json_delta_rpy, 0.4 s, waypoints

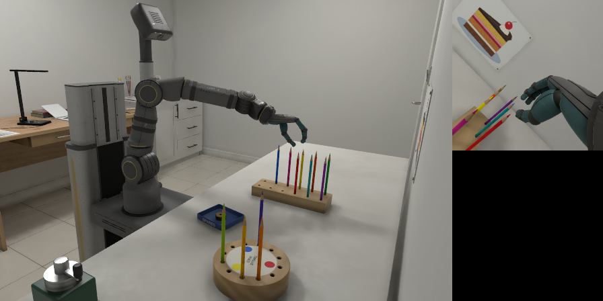R 537 236 998, 49 5 -87, 86 9 49, 20, tips 12 23 104, 20 56 106, 6 56 105. Base. Camera 891 -728 1252, -52 80 -28, 83 55 3

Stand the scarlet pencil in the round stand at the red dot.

{"arm": {"position": {"x": -0.3, "y": 1.8, "z": -8.2}, "rotation": {"roll": 0.1, "pitch": -0.2, "yaw": 0.0}, "thumb": {"thumb_x": 0.0, "thumb_y": -0.3, "thumb_z": 0.0}, "index": {"index_x": 0.0, "index_y": 0.1, "index_z": 0.0}, "middle": {"middle_x": 0.0, "middle_y": -0.2, "middle_z": 0.0}}, "base": {"forward": -0.1, "left": 0.0, "turn_left": 0.0}}
